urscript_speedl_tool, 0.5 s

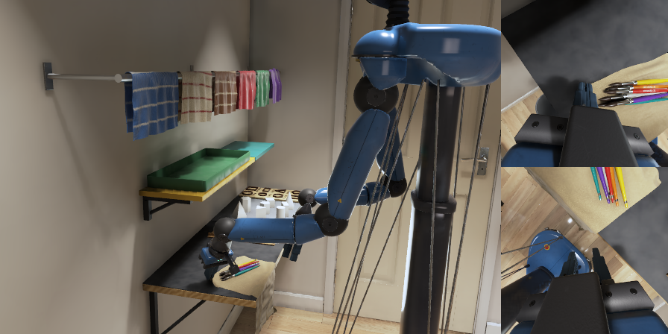R 156 678 1535, -30 93 -24, -63 0 78, 31. L -126 678 1377, -27 86 43, 85 0 53, 2. Base. Camera 1468, 0 22 98, 100 -2 0

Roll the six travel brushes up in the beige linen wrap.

speedl(in_tool([0.043, 0.023, -0.074, -0.04, 0.09, 0.12]), a=5) # right
rq_move(172) # right
speedl(in_tool([0.000, 0.000, 0.000, 0.00, 0.00, 0.00]), a=5) # left
rq_move(251) # left
set_base([0.000, 0.000, 0.000])
